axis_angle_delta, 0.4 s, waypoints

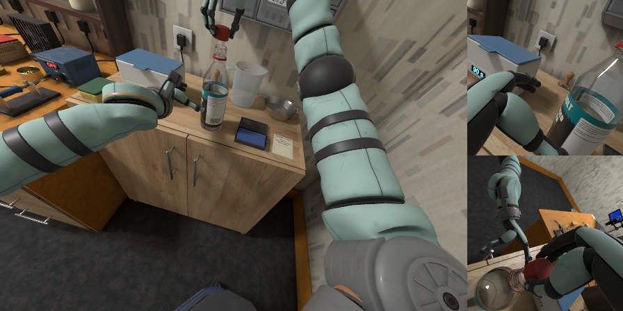R 639 -283 274, 0 1 -100, 26 97 1, 28, tips 13 18 105, 20 58 106, 5 59 105. L 638 -221 116, 5 -91 -41, -100 -5 0, 81, tips 13 21 98, 18 -99 99, 3 -100 100. Camera 261 -52 362, 46 -48 -74, -52 -82 21

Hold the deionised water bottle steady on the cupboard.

right position: -0.2 -0.2 -0.1; rotation: 0.00 -0.23 -0.97 0.3; gripper: 1.3; thumb: 0.0 0.9 -0.2; index: 0.0 -0.4 -0.1; middle: 0.0 -0.5 -0.1
left position: 0.1 -5.2 -2.1; rotation: 0.62 -0.27 0.73 0.1; thumb: 0.0 -0.5 0.2; index: 0.0 0.6 0.3; middle: 0.0 0.6 0.3
